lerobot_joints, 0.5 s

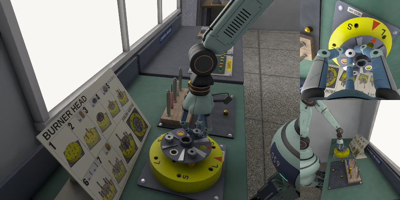R joints 8 10 126 1 36 -66, 358 -56 965, 1 -1 -100, 56 83 0, 21, tips 0 -18 146, 18 10 146, -15 8 147. Torso joints 282. Base. Camera 542 529 1448, -5 -86 -51, -99 9 -5
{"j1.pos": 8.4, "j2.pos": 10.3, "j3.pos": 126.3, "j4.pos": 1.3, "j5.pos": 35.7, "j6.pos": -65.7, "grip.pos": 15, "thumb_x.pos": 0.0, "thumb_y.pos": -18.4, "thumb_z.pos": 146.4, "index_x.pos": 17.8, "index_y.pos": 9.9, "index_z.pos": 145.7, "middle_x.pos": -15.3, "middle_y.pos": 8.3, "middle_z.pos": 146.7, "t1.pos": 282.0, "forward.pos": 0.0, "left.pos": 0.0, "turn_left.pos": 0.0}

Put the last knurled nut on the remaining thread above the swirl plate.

{"j1.pos": 8.5, "j2.pos": 10.7, "j3.pos": 125.9, "j4.pos": 1.7, "j5.pos": 36.1, "j6.pos": 1.1, "grip.pos": 5, "thumb_x.pos": 0.0, "thumb_y.pos": -7.4, "thumb_z.pos": 141.4, "index_x.pos": 5.0, "index_y.pos": 3.4, "index_z.pos": 139.9, "middle_x.pos": -3.1, "middle_y.pos": 0.7, "middle_z.pos": 140.3, "t1.pos": 281.9, "forward.pos": 0.0, "left.pos": 0.0, "turn_left.pos": 0.0}
